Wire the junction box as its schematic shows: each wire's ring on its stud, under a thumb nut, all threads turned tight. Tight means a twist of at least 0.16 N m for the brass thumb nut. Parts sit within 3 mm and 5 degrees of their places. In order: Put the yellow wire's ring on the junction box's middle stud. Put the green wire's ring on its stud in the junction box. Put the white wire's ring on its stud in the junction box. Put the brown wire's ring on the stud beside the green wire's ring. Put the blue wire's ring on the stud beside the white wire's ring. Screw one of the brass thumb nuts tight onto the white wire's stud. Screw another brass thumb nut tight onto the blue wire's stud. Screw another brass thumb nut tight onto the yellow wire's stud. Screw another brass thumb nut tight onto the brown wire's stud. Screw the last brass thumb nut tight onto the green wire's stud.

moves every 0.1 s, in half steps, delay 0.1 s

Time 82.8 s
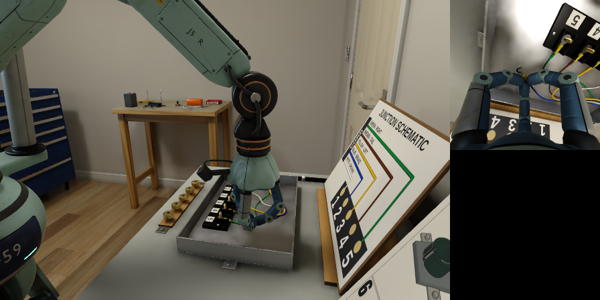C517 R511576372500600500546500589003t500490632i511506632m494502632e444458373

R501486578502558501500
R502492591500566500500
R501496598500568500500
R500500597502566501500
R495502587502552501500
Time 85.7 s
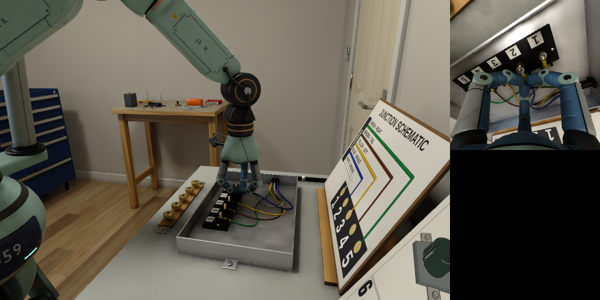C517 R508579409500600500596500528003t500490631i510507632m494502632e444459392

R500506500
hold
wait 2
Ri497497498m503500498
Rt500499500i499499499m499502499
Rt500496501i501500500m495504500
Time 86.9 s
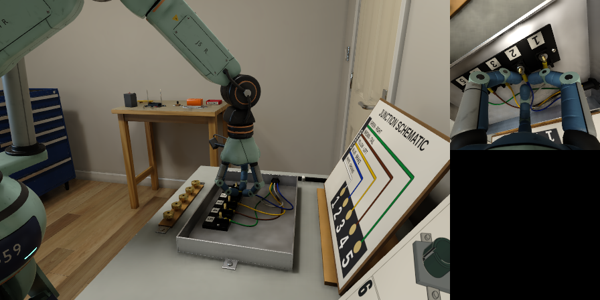C517 R508580409500600500596500528013t500485633i512507633m487507633e445460392

hold
hold
R508502497
R517502496t500501500m501499500
R519500495t500502499i497498498m503498498
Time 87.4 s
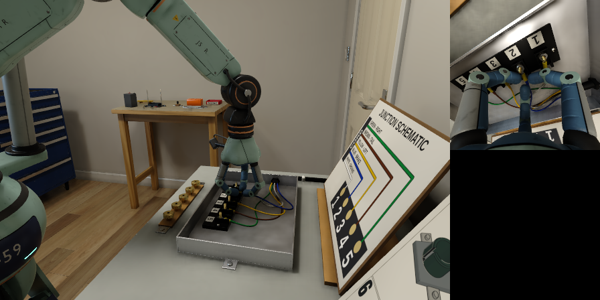C517 R508580409500600500596500528014t500485633i513507633m487508633e445460392

R519500495t500504497i494497496m506497496
R515500495t500505497i493496495m507496495
R508500497t500503499i497498498m503498498
R503502499t500502502i500500503m500500503
Rt500501503i499500504m501500504
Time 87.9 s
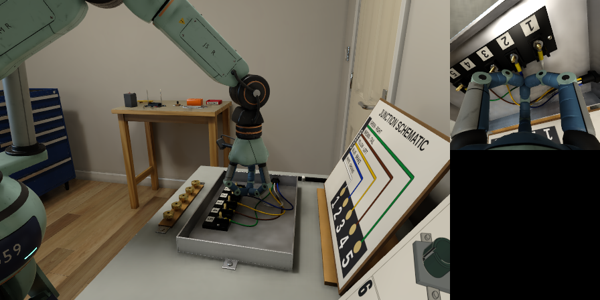C517 R512580408500600500596501528002t500490630i507504629m492504629e447463391

R500506500t500503502
R500508500t500504501i497498501m503498501
R500508500t500505500i496498500m504498500
R500506500t500502499i496498498m504498498
R500506500t500505497i493496495m507496495
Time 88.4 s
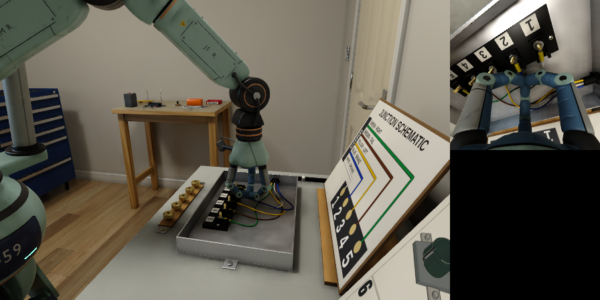C517 R513581408500600500596500528000t500493633i507504634m493504634e447463391

Rt500506495i490494492m510494492
hold
Rt500504497i493496495m507496495
Rt500502499i495498497m505497497
Rt500500499i497499497m502499497
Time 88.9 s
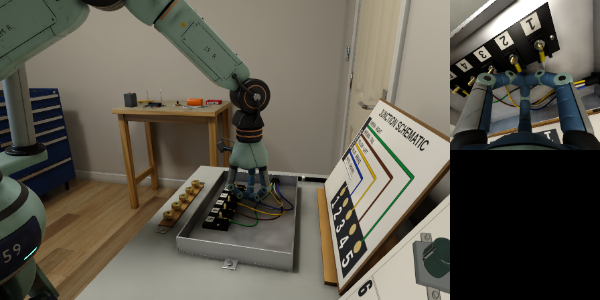C517 R513582407500600500596500528000t500494633i507503634m494504634e447464391

Rt500495499i502502498m498502498
Rt500491500i506505499m494504499
Rt500491501i507504500m494504500
Rt500492502
Rm497501500
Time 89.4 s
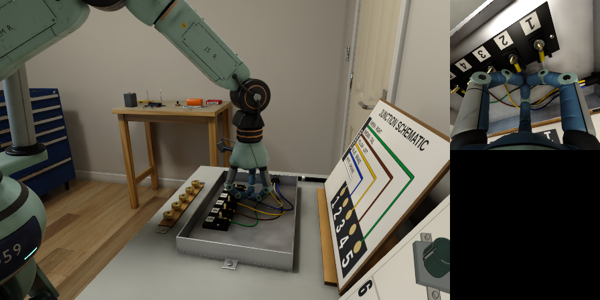C517 R513582407500600500596500528010t500487631i511507632m489507632e448464391

Ri501500500m499500500
Rt500496502
hold
Rt500496503
hold
Rt500496503
R497502501
R497498501t500496503
R497492501t500496503
R497478501
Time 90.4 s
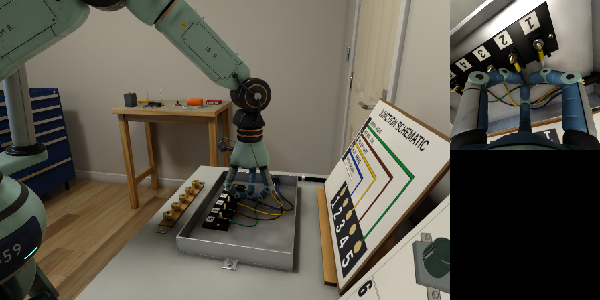C517 R513581407499600500596501528015t500484633i514508633m487508633e447464391

R497464503501500498500
R489456506501486498500t500502499
R475452514500468500500t500503498
R456456523500442500500t500503498
R437464533500418500500
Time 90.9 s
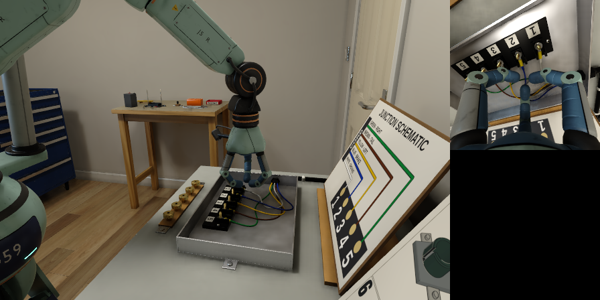C517 R510572409501600500592500538016t500483634i514508633m487508633e443457391

R428476538499408502500
R430488540499408502500
R443496533500424500500
R461500523500446500500
R478500513499468502500
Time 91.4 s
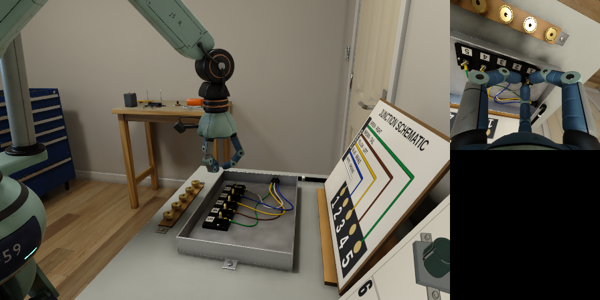C517 R494566418500600500544500590015t500484633i514508633m487508633e432446394

R492500503499488502500
hold
hold
R500500500
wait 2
Rt500495505i504503505m495503505
Rt500478513i520512514m480512514
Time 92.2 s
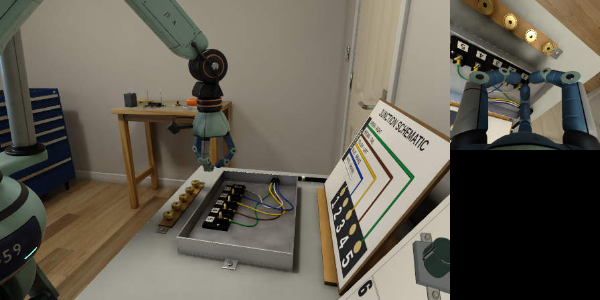C517 R490566420500600500526500597015t500484633i514508633m487508633e431445395

Rt500457516i536521516m464521516
Rt500448509i546527509m454526509
Rt500460502i540523501m460523501
Rt500474497m475514497
Ri511506497
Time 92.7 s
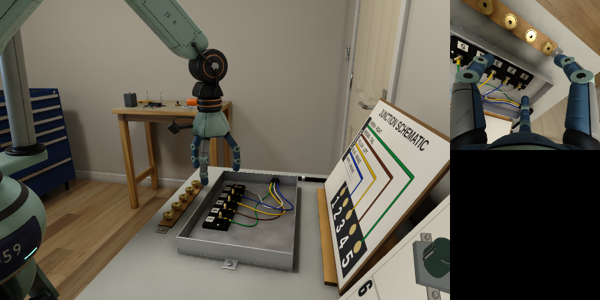C517 R490566420500600500526500597123t500430649i560535650m440535649e431445395

hold
Rt500502499i498499499m502499499
R500500500500498500500t500515500i490494500m510494500
R497500501500496500500t500514500
R497500503500494500500t500510500i491495500m509495500
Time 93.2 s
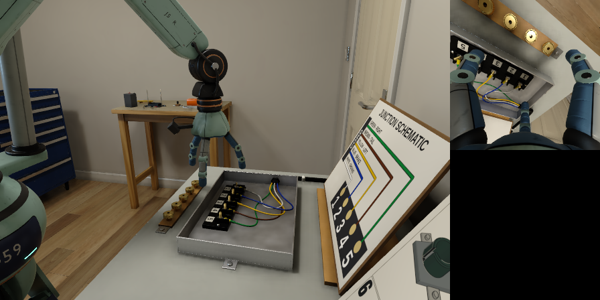C517 R490566420500600500526500597138t500424647i567539647m434538647e431445395

R497500503500490500500t500505499i491495499m509495499
R494500504500486500500t500504499i491495499m509495499
R491500505500482500500t500504500i491495500m509494500
R491500507500480500500t500506500i490494500m511494500
R493500508500480500500t500507500i489494500m511494500
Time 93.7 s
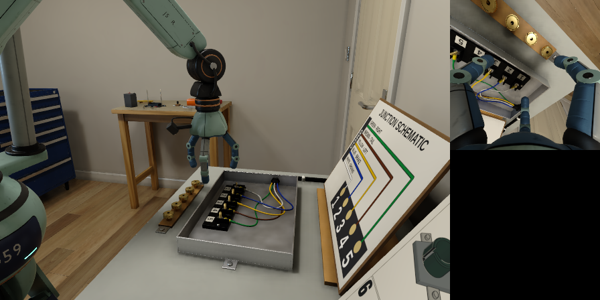C517 R489566421500600500515500599106t500437646i552530646m448530646e430444395

R493500506500482500500t500508500i490494500m510494500
R491500505500480500500t500508500i490494500m510494500
R491500505500480500500t500508500i490494500m510494500
R493500506500480500500t500508500i490494500m510495500
R493502508500480500500t500511500i496497500m504498500
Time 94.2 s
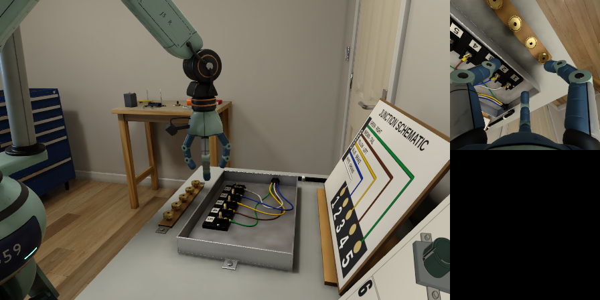C517 R487566422500600500496500600075t500448647i537521647m464521647e429443396

R491500507500480500500t500512500i496498500m504498500
R491500507500480500500t500511500
R493500506500480500500t500502500i493497499m506496499
R493500506500482500500t500502500i499499500m501499500
R491500505500480500500t500503499i497498499m503498499
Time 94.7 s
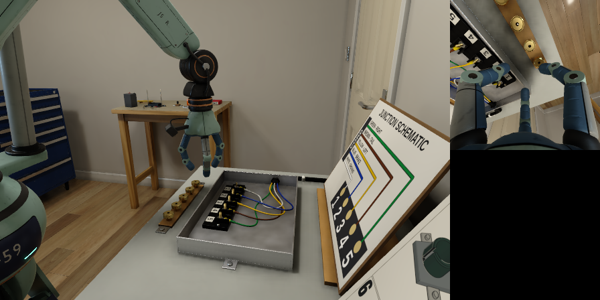C517 R484566424500600500477500597054t500463647i530517647m471517646e428443397

R491500507500480500500t500503500i502501500m498501500
R491500507500480500500t500502500
R491500505500480500500
R491500505500480500500
R493500508500480500500
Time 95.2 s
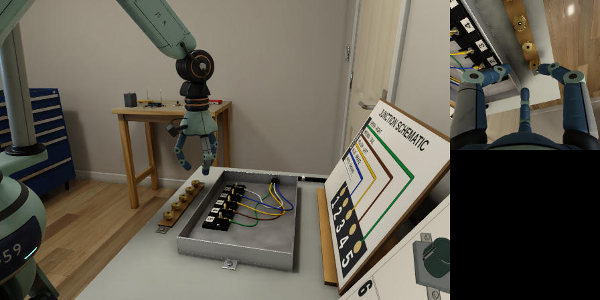C517 R482566426500600500460500591052t500465646i529517646m471517646e427442397

R493500508500480500500
R491500505500480500500
R491500505500480500500
R491500507500482500500
R493502508500482500500
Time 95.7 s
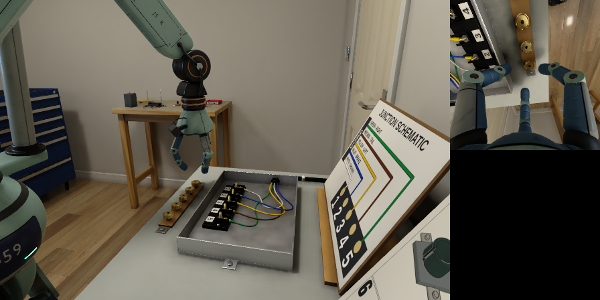C517 R480566427500600500443500582053t500465646i530517646m470517646e426441398

R493506506500482500500
R494512504500484500500
R495516502500488500500
R497520503500494500500
R499518502
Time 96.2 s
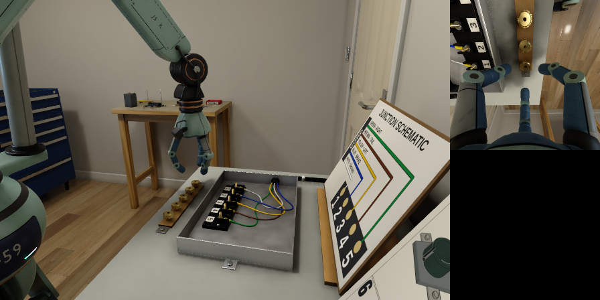C517 R478568429500600500431500573053t500465646i530517646m470517646e427442399

R500512500500498500500
hold
R500502500
hold
hold
hold
